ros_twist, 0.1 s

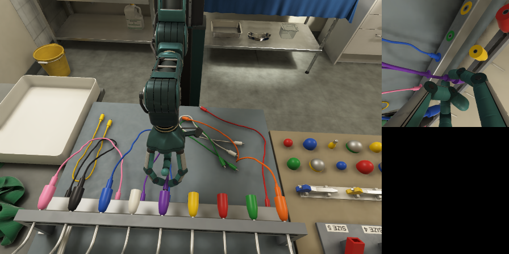R 627 10 997, 57 0 -82, 82 0 57, 21, tips 0 30 106, 13 8 150, -10 6 148. Base. Camera 859 67 1526, -61 0 -79, -3 100 3

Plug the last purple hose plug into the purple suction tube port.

twist: {linear: {x: 0.000, y: -0.009, z: 0.000}, angular: {x: 0.00, y: 0.00, z: 0.00}}
gripper: {position: 0.006}
thumb: {thumb_x: 0.000, thumb_y: 0.000, thumb_z: 0.000}
index: {index_x: 0.000, index_y: 0.000, index_z: 0.000}
middle: {middle_x: 0.000, middle_y: 0.000, middle_z: 0.000}
cmd_vel: {linear: {x: 0.000, y: 0.000}, angular: {z: 0.00}}
